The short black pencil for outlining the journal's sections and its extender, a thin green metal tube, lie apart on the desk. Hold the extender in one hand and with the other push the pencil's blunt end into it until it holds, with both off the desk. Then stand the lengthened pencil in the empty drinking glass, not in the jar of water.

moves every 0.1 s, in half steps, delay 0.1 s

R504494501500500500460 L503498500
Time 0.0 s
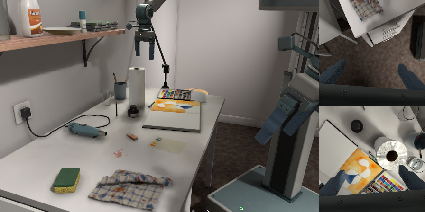C520 R482556581500600500436500577110e530451640 L560556363464591518573516566110e643529414

R503498506500500500460e520540517
R503504503500500500460e549614533
R506516494504496499460e577698530
R511526483508490497460
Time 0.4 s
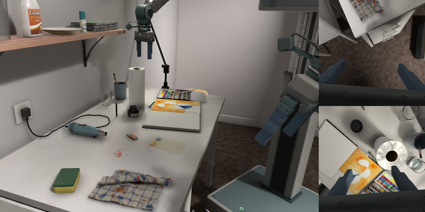C520 R481557581500600500436500577069e532457642 L560556363464591519574516566110e642529414

R516534471514486494460
R522546457520482491476
R529560441524478490500
R531574441527476487500
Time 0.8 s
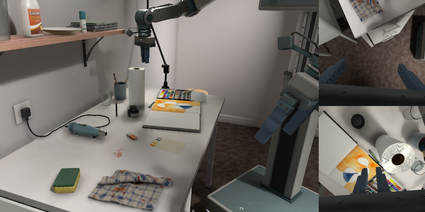C520 R483563578504600508430497572017e543492640 L560556364464591518573516566110e642529414

R530584454527474487500
R525590474528474485500
R521596493529472487500
R518596504529472487500
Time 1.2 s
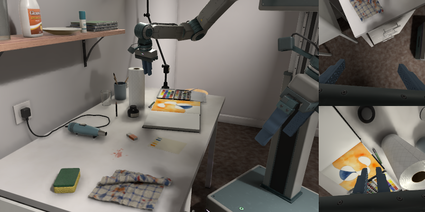C520 R487578571509597523420493560017e550522620 L560556363464591518573516566110e642529414

R514592511529472487500
R510584515528472485500
R505576518528474485500
R500566520528474485500
